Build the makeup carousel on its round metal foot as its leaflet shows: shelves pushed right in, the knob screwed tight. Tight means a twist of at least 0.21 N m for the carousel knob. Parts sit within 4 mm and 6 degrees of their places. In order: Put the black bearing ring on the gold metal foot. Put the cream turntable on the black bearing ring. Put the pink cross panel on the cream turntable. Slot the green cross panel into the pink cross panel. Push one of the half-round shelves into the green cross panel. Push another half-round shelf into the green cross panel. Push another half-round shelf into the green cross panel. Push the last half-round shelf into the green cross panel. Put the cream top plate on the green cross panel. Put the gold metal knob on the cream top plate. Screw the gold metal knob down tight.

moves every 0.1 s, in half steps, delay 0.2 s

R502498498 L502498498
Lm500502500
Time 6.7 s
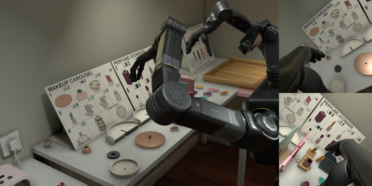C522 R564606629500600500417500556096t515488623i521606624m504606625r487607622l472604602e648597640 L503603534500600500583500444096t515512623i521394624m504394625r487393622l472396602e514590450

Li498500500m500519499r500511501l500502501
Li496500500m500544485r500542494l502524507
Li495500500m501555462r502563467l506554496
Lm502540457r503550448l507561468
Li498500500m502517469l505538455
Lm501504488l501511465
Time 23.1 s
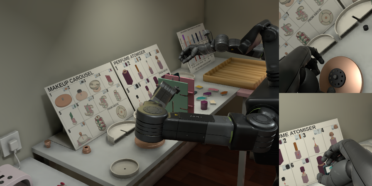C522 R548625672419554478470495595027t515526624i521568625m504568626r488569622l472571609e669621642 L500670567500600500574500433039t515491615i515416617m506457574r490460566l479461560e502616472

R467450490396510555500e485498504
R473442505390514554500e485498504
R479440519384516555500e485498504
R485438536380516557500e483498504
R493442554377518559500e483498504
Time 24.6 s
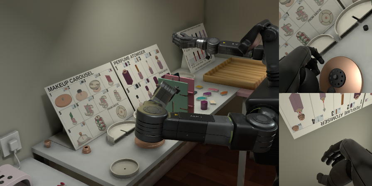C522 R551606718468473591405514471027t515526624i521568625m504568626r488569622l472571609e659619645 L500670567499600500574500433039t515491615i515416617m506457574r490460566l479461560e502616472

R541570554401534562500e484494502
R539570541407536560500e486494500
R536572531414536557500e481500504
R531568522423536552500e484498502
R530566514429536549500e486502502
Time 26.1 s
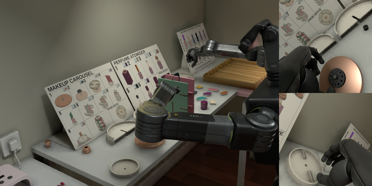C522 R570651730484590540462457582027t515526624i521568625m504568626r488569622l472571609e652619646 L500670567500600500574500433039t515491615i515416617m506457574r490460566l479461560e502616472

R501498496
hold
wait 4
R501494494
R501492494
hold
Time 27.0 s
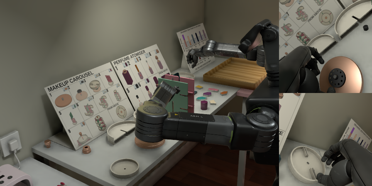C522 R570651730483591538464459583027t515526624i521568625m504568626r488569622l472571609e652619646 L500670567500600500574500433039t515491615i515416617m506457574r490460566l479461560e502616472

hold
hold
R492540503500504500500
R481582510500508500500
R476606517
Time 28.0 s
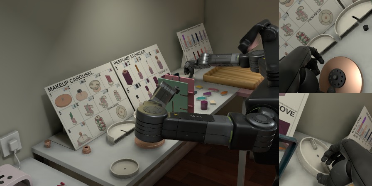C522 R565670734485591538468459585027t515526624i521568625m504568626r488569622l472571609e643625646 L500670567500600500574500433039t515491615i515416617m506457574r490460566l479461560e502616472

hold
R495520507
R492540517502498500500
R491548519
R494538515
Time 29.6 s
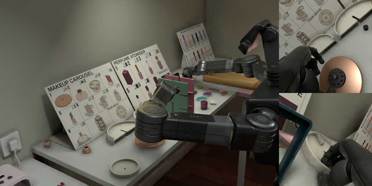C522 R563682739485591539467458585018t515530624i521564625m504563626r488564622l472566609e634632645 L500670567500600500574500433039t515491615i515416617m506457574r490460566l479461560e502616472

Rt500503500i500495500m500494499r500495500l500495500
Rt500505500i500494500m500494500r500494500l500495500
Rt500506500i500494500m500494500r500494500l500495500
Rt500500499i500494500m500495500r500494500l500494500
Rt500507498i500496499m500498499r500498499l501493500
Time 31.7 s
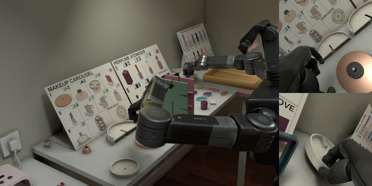C522 R565670738485591539467459585000t517540623i521555626m504551625r488553621l472550609e642625646 L491657554499600500574500433039t515491615i515416617m506457574r490460566l479461560e505611456

R554402461
R551408462
R534436474
R516468486
Rt500531484l501500500
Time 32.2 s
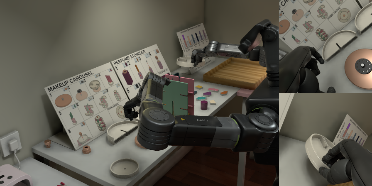C522 R577648730485591539467458585000t517540623i521555626m504551625r488553621l472550609e659619645 L489654551500600500574500433039t515491615i515416617m506457574r490460566l479461560e505611454

hold
hold
R501488496 L501490496
R503472496e496500499 L503476496e497512504
R503454494e496496497 L503460494502500502500e499512504
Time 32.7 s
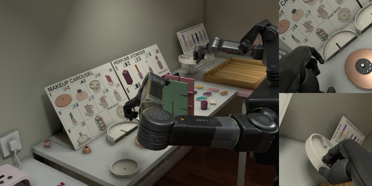C522 R578647729485591539467459585000t516540623i521555626m504551625r488553621l473550609e659618645 L489654551500600500574500433039t515491615i515416617m506457574r490460566l479461560e505611454

R503440494504500501500e492492497 L503446494e503510508
R503434494e489482494 L503438494e507494511
R502438498e487474494 L501442496e509484511
R500450498e487472494 L500454498e509480509
R498458498e489472492 L498462498e509480507
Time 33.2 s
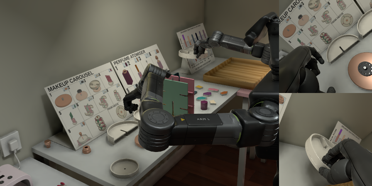C522 R578635729485591540467458584000t516540623i521555626m504551625r488553621l473550609e658615644 L490643550499600501574501433039t515491615i515416617m506457574r490460566l479461560e506611455

R498454498t499531484r500497499l501499500e489470492 L500458498e511478508
R500452498e487468492 L498454498e511476508
R501452496e487470492 L500454498e511476509
R501454496e485472492 L500456498e511476509
R498454498e481472491 L500456498e511480511
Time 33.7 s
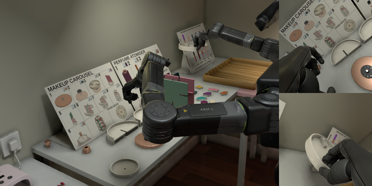C522 R578625729485591539467458584000t516540623i521555626m504551625r487553622l473549609e655608642 L489632550499600500574501433039t515491615i515416617m506457574r490460566l479461560e509605457

R498456498e479474489 L498458498e511484511
R498468498t499530485i498477489r501496498e479480489 L498470498500500498500e510492513
Re481498491 Le508508513
R500494498500500500500e486508496
hold
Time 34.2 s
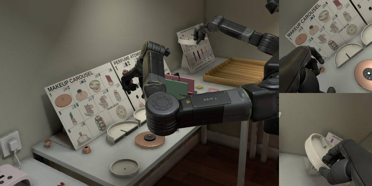C522 R578616729485591539467458585000t516540623i521554626m504551625r487553622l473549609e651602640 L489623550499600500574501433039t515491615i515416617m506457574r490460566l479461560e511602459

hold
R501490496
hold
R500486488 L496490487
R489468460502496500500 L475472458
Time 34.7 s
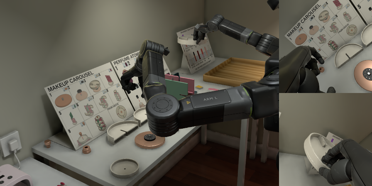C522 R578616729485591539467459585000t516539624i522554626m504551625r488554622l473549609e650604639 L489624551500600500574500433039t515491615i515416617m506457574r490460566l479461560e511604459

R477454430502490500500t498531485i497478489m501492496l499500500 L455452430
R467460399502486498500 L443438410
R465478384502486498500 L448442417500500500500
R461494380502488498500 L469464447
R461498380502488500500
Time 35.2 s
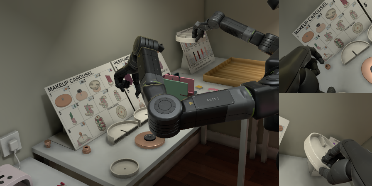C522 R573610716483591539462458582000t516540624i522554626m504551625r487554622l473549609e656605639 L481615538500600500574501433039t515491615i515416617m506457574r490460566l479461560e512600450

R461498382500486500500e510504499
R461498380500486500500e504502501
R462496378500486500500e492500501
R462498378502486500500
R461496380502486500500
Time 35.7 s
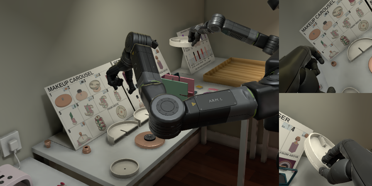C522 R564610688479590538453457577000t516540624i522554626m504551625r487554622l472549609e658606639 L478612534500600500574500433039t515491615i515416617m506457574r490460566l479461560e513599449

R460498378500486498500
R460498378500486498500
R459498380500486498500l501499499
R462498378502486500500e446502495
R461496380502488500500
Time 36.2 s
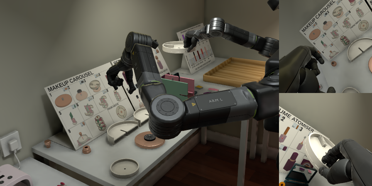C522 R554610659476590536445457571000t516540624i522554626m504551625r487554622l472549609e650609639 L478612534500600500574500433039t515491615i515416617m506457574r490460566l479461560e513599449

R463496380502488500500
R461496380500486500500t498530484i498478488l499502501
R461498380502486500500
R461496382502486500500e419500475
R463496382502486500500e417496471 L502496498
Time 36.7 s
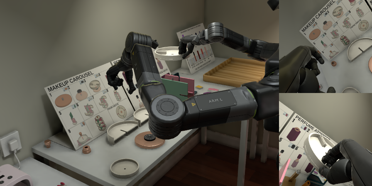C522 R544611631472590533437457565000t515540624i521554625m504551625r487554622l473549609e633610636 L478612534500600500574500433039t515491615i515416617m506457574r490460566l479461560e513599449

R463496382502486500500e414494465
R463500380500486498500e411498458
R461498380500486500500e410496450
R461496380500486500500e413494444
R463496382502486500500e417492441
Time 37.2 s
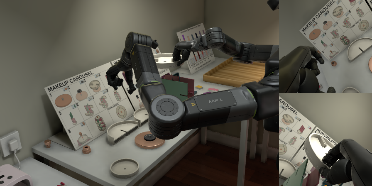C522 R534611603469590531430457557000t515540623i520554625m504552625r487554622l472550609e612610627 L478612534500600500574500433039t515491615i515416617m506457574r490460566l479461560e513599448

R465496384502488500500t498529486m501491495e420490435
R463500382502486500500e427472438
R463502382502486502500e435446441
R464510386502486502500e444430446
R469534397502486500500e454456450
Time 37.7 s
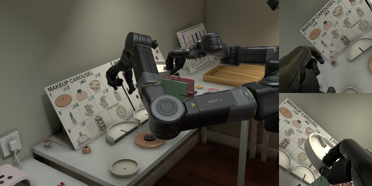C522 R524611574467590528424457548000t515540624i520554625m506552625r487554622l472550609e594604612 L478612533500600500574500433039t515491615i515416617m506457574r490460566l479461560e513599448

R475562414500488500500e464498453
R484592439500488500500e480540467
R492608467500490502500e498560486
R498618488e508564497
R502618498500494502500e514562502
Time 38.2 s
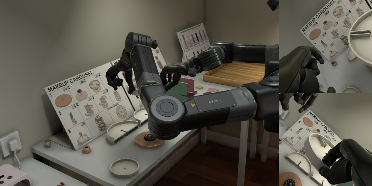C522 R517625553464590525419457540000t515540624i520554625m506552625r487554622l472550609e587604603 L478612533500600500574500433039t515491615i515416617m506457574r490460566l479461560e512599449

R504612501e518566502
R504590501e518562498
R504552501502498500500
hold
hold
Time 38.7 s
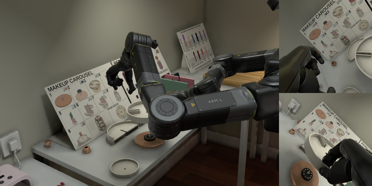C522 R517651552463590524418457537000t515540624i520554625m506552625r487554622l472550609e591618603 L478612534500600500574500433039t515491615i515416617m506457574r490460566l479461560e513599449

R504496501500500502500
hold
hold
hold
R502496502
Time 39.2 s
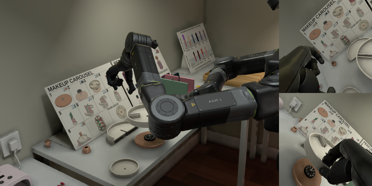C522 R517652552463590524418457537000t515540624i520554625m506552625r487554622l472550609e591619603 L478612533500600500574500433039t515491615i515416617m506457574r490460566l479461560e513599449

R503496504 L506496503
hold
hold
hold
R502502500
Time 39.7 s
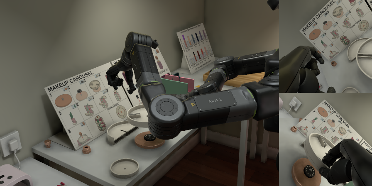C522 R517652553463590524418457537000t515540624i520554625m506552625r487554622l472550609e591619604 L478612534500600500574500433039t515491615i515416617m506457574r490460566l479461560e513599449

R502530500500504502500
R502562500500508502500
R504584499498510502500m499490494r501494498e505548478
R502580500499510504500e505542478
R504562501e504532484
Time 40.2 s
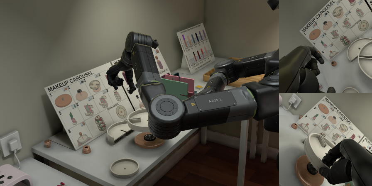C522 R517662553464590525419457540000t515540624i520554625m505551625r487554622l472550609e592625601 L478612534500600500574500433039t515491615i515416617m506457574r490460566l479461560e513599449

R502542500e504522488
R504522501
Rt498529486i499477488m501491495r501494497
R504498501
hold
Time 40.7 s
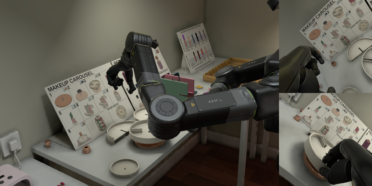C522 R517672553464590525421456542000t515540624i520554625m503551625r488554622l472550609e593629599 L478612534500600500574500433039t515491615i515416617m506457574r490460566l479461560e512599449

hold
R502500498500500500500
R502502498498500500500
R502506500
R502506500500500500500
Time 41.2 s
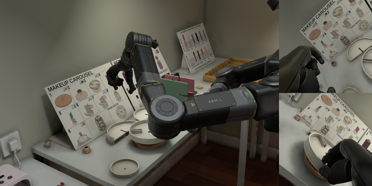C522 R517673552464590525421457543000t515539624i521554625m503551625r488554622l472550609e593630599 L478612534500600500574500433039t515491615i515416617m506457574r490460566l479461560e512599449

R504506501500500500500
R502504500498500498500
R502502502497500496500
R501500504495500493500
R502500502495500495500
